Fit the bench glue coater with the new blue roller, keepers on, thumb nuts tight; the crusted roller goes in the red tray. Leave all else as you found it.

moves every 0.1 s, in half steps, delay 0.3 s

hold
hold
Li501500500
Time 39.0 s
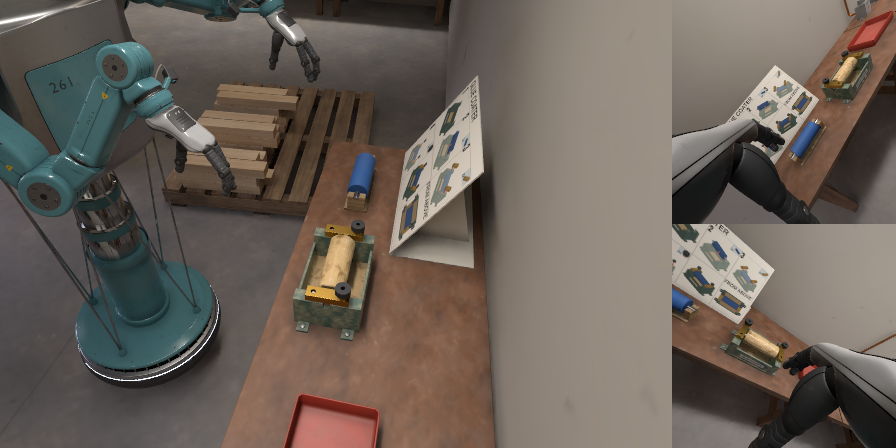C543 R442627417500600500588500452096t515488623i524605624m506606625e373631414 L475622520500600500412500548096t515512623i523394624m506394625e419604589

Li502500500m501500500
Li502500500m502500500
hold
hold
hold
hold
hold
hold
Ri501500500
Ri502500500m501500500
Rm502500500
Rm502500500
hold
Ri501500500
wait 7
R504494501500498497500
R512484505498496493500e507490480
R519472511495494488500e514478456
R525462516493490486500e519466438
R526458519493488484500e524452423
R523462517495488485500e521440410
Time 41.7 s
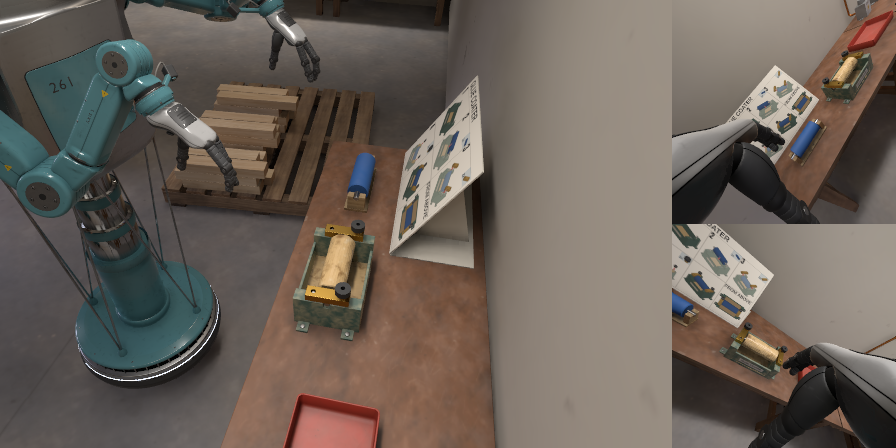C543 R443625418503600499589496454096t515488623i524605624m506606625e374631413 L475622521501600500412500548096t515512623i523394624m506394625e419604589

R515474510495488490500e516426401
R505484497e508412399
R493496478500502503500e498402401
R483506459503510508500e489398406
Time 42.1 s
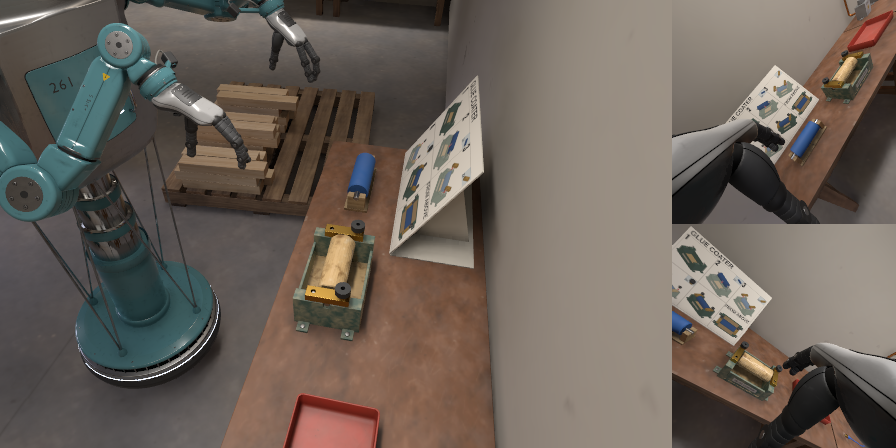C543 R449617422514599494591484462096t515488623i524605624m506606625e378621397 L475622521500600500412500548096t515512623i523394624m506394625e419604589

R476512442505518512500e478398415
R471510433508524515500e470404427
R468506433510528513500e467416443
R470506440509528511500e467432456
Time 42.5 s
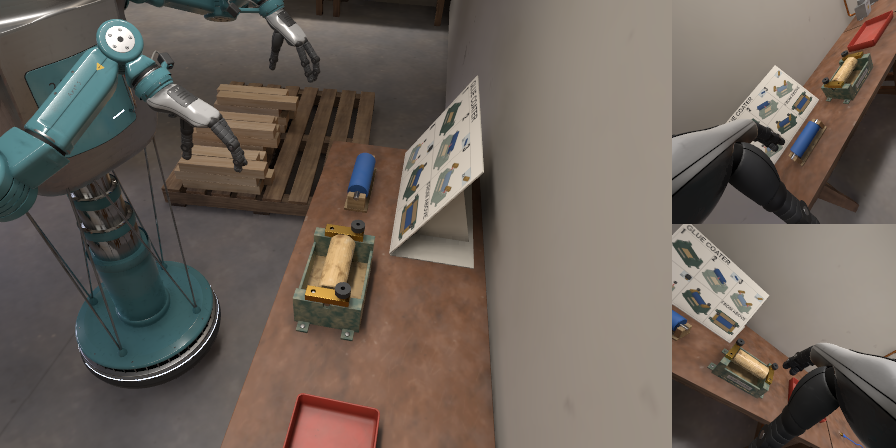C543 R447617416511599493590487459096t515488623i524605624m506606625e378602377 L475622521500600500412500548096t515512623i523394624m506394625e419604589

R475502452509522508500e471448467
R482500469506516505500e480468480
R492500485e491486492
hold
